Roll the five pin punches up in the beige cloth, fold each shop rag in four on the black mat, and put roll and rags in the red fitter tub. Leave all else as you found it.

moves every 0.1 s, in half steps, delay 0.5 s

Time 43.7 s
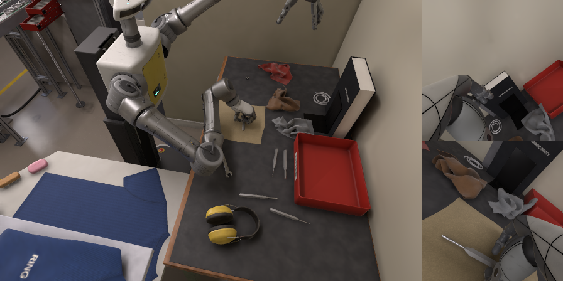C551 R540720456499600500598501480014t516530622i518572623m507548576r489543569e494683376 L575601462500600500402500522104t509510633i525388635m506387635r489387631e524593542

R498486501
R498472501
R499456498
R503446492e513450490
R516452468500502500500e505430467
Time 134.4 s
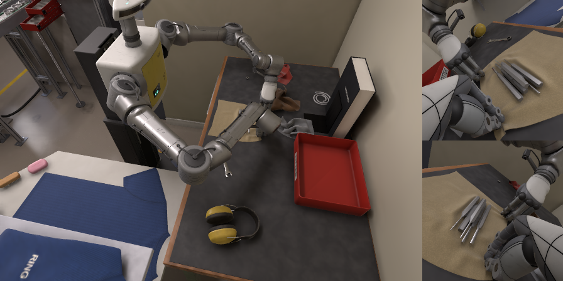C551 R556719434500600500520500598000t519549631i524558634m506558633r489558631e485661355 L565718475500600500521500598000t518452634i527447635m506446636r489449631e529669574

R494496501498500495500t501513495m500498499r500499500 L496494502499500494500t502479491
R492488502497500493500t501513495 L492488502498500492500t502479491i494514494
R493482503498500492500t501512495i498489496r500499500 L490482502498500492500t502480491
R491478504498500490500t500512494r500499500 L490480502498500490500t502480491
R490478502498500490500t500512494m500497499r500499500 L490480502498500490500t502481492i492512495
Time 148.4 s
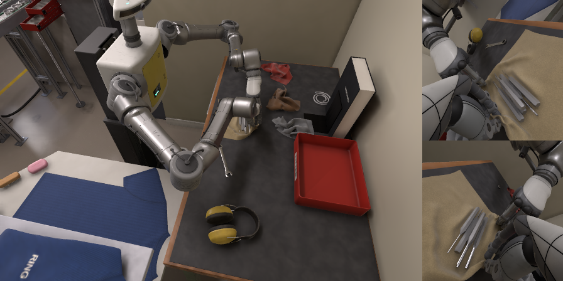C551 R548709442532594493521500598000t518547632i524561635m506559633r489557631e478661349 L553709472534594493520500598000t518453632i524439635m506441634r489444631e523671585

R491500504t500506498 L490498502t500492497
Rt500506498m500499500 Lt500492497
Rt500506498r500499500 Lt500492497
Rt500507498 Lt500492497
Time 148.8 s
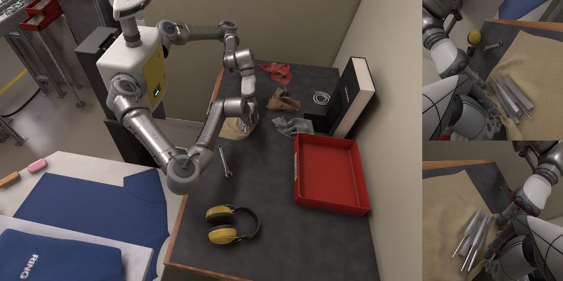C551 R544708442540591492521500598000t518547632i524561635m506559633r489557631e475663347 L549709473541591492520499598000t518453632i524439635m506441634r489444631e521673587

Rt500507498m500499500 Lt500492497
Rt500507497i499492497 Lt500492497
Rt500507497m500499500r500499500 Lt500492497
Rt500507497 Lt500492497
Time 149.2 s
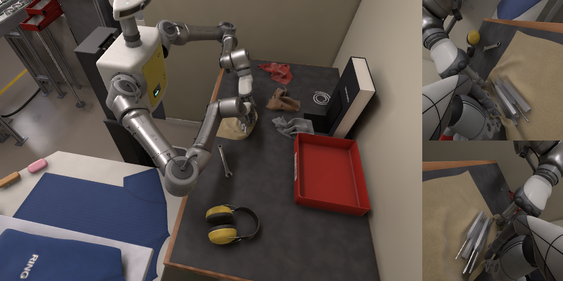C551 R543708443543590492520500598000t518547632i524561635m506558634r489557631e474664347 L548709474543590492520499598000t518453632i524439635m506441634r489444631e521674587

Rt500507498 Lt500492497
Rt500507498 Lt500492497
Rt500507498 Lt500492497
Rt500507497m500499500 Lt500492497
Rt500507497r500499500 Lt500492497
Rt500507497 Lt500492497
Rt500508497 Lt500492497
R494498501t500508497 L494500501t500492497
R489500501t500508497 L490500502t500492497
R487500500t500507497 L486502504t500492497
R483502501t500507497 L485502507t500492497
R483502501499502503500t500507497 L484502507501500502500t500492497
R483502501t500507497 L483502506t500492497
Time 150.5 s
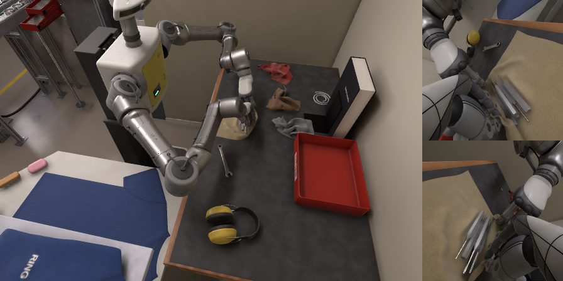C551 R543708443543590492520500598000t518547632i524561635m506557634r489555631e474664347 L548709474543590492520499598000t518453632i524439635m506441634r489444631e520674587

R483502501t500507498 L485502505t500492497
R483502501t500508498 L485504505501500502500t500492497
R485502500501500502500t500508498 L483504506t500492497
R485504500t500508497i499491498m500499500 L483502506t500492497
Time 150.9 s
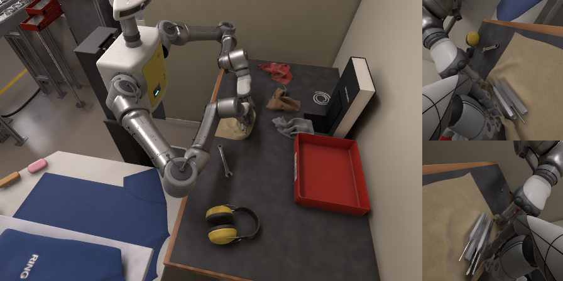C551 R540709443542590492520500598000t518547632i524561635m506557634r489555631e473665346 L546709475543590492520499598000t518453632i524439635m506441634r489444631e519675589

R483504501t500508497 L485502507501500502500t500492497
R483504501501500502500t500507497i499493498r500499500 L485504507t500492497
R485504500t500508497i499492497m500498499 L485504505t500492497
R486504502t500508497 L485504505t500492497
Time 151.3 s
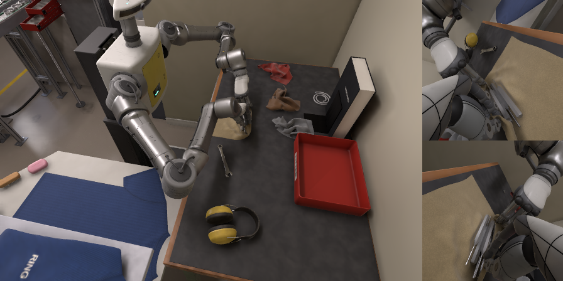C551 R537710443541591491521500598000t518548633i524561635m506557634r489555631e472666345 L542710476542591492520499598000t518453632i524439635m506441634r489444631e518676590

R490502502t500508496r500499500 L488502503499500503500t500492497
R494500501t500508497r500501500 Lt500492497
Rt500508497 L498498501500500500500t500492497
Rt500508497 Lt500492497
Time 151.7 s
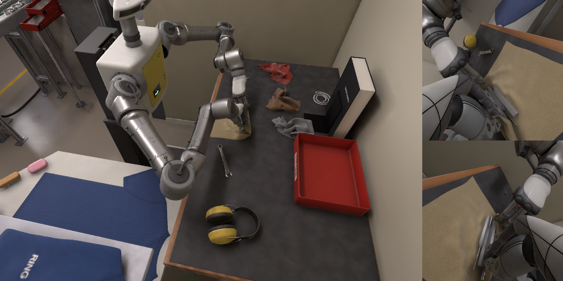C551 R534711443540591492521500598000t518549633i525558635m506556634r489554631e470667344 L540711477541591492520499598000t518453632i524439635m506441634r489444631e517676591

Rt500502500i499497499m500501501 Lt500492497
Rt500498500i500499499 Lt500492497
Rt500498500i500499500 Lt500492497
Lt500492497
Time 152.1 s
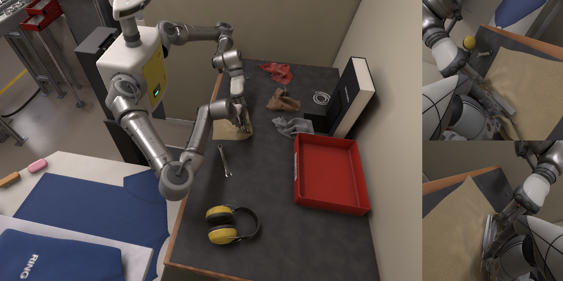C551 R533711443540591492521500598000t518548633i525558635m506556634r489555631e470667344 L538712477540591492520500598000t518453632i524439635m506441634r489444631e517677592

Lt500492497
Rt500506499i499496499m500499500 Lt500494498i499507498m500501500r500499500
Rt501511497i498493497m500498499 L497498503t499503500i500499499m500494501r499492501
Rt501511496i498493497 L497498508t497515501i500489500m500486501r499482501
Rt500504499i499496499m500499500 L497498508t496521502i500485500m500483501r500485500
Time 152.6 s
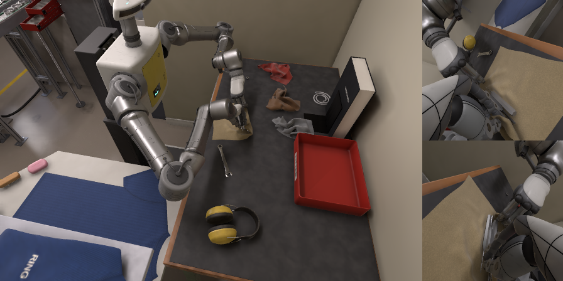C551 R533711443540591492521500598000t518546633i525558635m506557634r489555631e470667344 L538712477540591492520500598000t518453632i524439635m506441634r489444631e517677592

Rt499499500i500498499m501501500 L497498508t497519502i500486501m500487501r500492499
Ri500498499 L497500508t498510501r500493499
L497500508m500498500
L497498508r500495500
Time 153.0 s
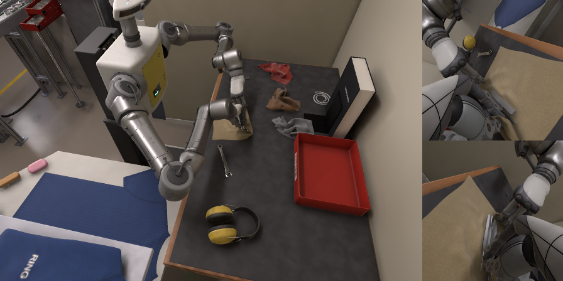C551 R533711443540591492521500598000t518548633i525558635m506556634r489555631e470667344 L538712478540591492520500598011t517461633i524434635m506433635r488433632e516676592

Rm500499501 L497498508
Rt500502500i499498500 L497498508
L496498506
Rt500502500
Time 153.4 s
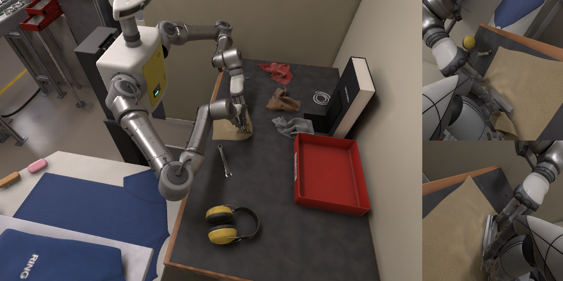C551 R533711443540591492521500598000t518546633i525558635m507557634r489555631e470667344 L538712480540591492520500598035t514475634i524423636m506423636r488425631e515676594

Ri500497499
Rt500503499
Rt500503499m500499499
R497494499t500501499i499498499m500500499r500502501 L498494501
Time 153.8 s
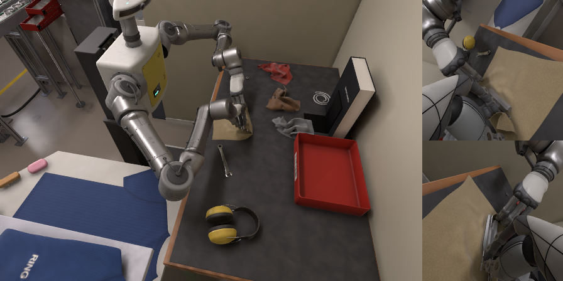C551 R533711443540591492521500598000t518546634i525558636m507556635r489555631e470667344 L538712481540591492520500598036t514475634i524423636m506423635r489423631e514675595

R497486499501502502500t498492501i500507501m500508501r499510501 L499482503499498503500
R498474496502502505500t497481501i501513500m500517501r500518501 L501468506499498507500
R498462492503502507500t496475501i501520501m500522501r500521500 L502454510501496511500
R499458487503504507500i499515499m499515499 L506450513501492511500
R499460483504510509500t498489499i499513499m500511499r500510499 L506460513499482512500
R501464482505516511500r500506500 L504472514497474512500t500502500i500498500m500498500r500498500
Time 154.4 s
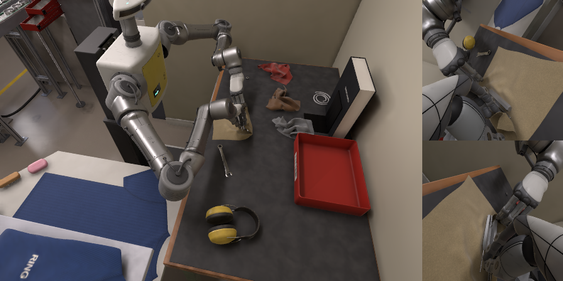C551 R532710443539592492521500598000t518545634i525558635m507557635r489557632e470666344 L538710482540591492519500598036t514475634i524423636m506423635r489423631e515674596

R500474485505520511500i500504500m500503500r500504500 L505478511497472512500t499505500i500495500m500495500r500495500
R500480487505522511500 L504482509497470512500
R500482487507522510500 L505482511496470511500
R500482485507522510500 L505482511498470510500
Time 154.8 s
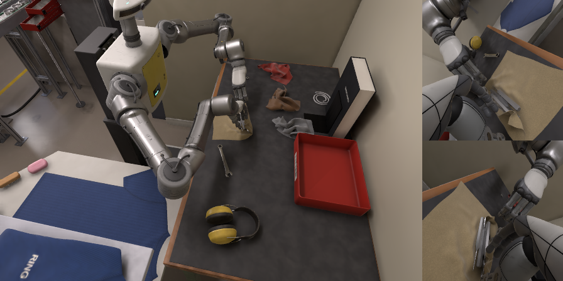C551 R532701440532594493527498596043t514521634i525579635m506580635r489579631e469659342 L539701484531595495509502600036t514475634i524423636m506423635r489423631e516666598

R499480483507524510500 L506482513498470510500
R499480483505524511500 L506480513496470511500
R499480483505522511500 L504482514497470512500
R499480483507522510500 L505482515499468512500
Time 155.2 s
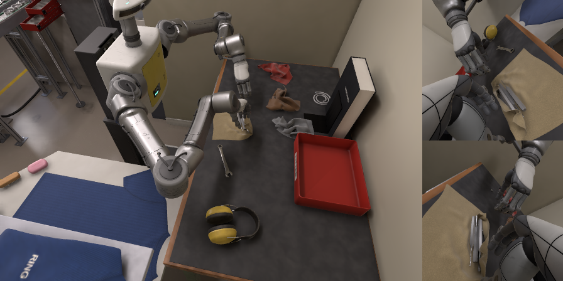C551 R533698437524597493540497591046t514520634i525582635m506582635r489582632e468655341 L540697487524597498490505599045t514480634i524418636m506419635r488418631e515665599

R498480481507522510500 L507480515498470510500
R500480480505522511500 L507480515496470511500
R501480482505522511500 L507482515497470512500
R499482483506522508500 L507482515499472512500
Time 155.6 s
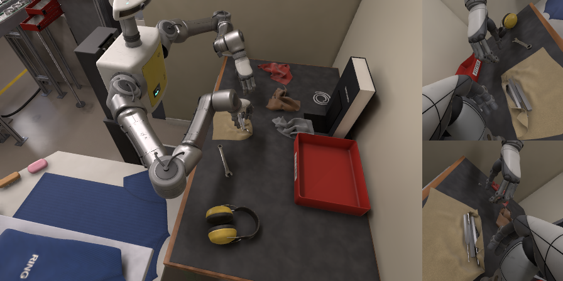C551 R532694433515599494556497583046t514520634i525582635m506582635r489582632e466653340 L541694490516599500467505594045t514480634i524418636m506418635r488418631e515663599

R498484486506520508500 L506484513498474510500
R499486487503514507500 L502486510499480507500
R498490490502510505500 L502490508500486504500
R499494494501508502500 L501492506499490503500
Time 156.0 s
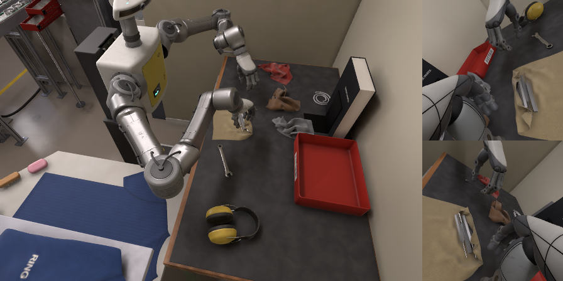C551 R532690429506600497569498572046t514520634i525582635m506582635r489582632e464650339 L543690493507600501446503584045t514480634i524418636m506418635r488418631e514661600

R499496498
hold
hold
hold
